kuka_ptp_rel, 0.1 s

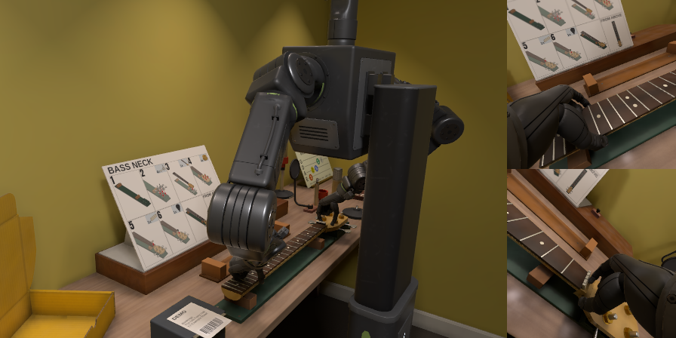R joints -63 45 3 123 -8 -25 50, 198 -325 21, 1 0 -100, 100 5 1, 16, tips 13 19 104, 13 60 105, 5 36 62, -8 34 56, -18 33 50. L joints -27 52 -52 121 -42 -36 109, 197 127 5, 2 -44 -90, -100 -5 0, 34, tips 12 -8 105, 12 -71 105, 5 -38 53, -8 -36 47, -18 -35 43. Torso joints 904. Base. Camera -350 892 525, 56 -79 -24, -81 -59 3

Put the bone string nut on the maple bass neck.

R: PTP_REL {A1 -0.17, A2 0.19, A3 0.23, A4 0.19, A5 0.18, A6 -0.09, A7 0.05}
R: GRIP(30.2)
R: SET_thumb({thumb_x 0.0, thumb_y -2.5, thumb_z 0.0})
R: SET_index({index_x 0.1, index_y 3.9, index_z 0.1})
L: GRIP(19.4)
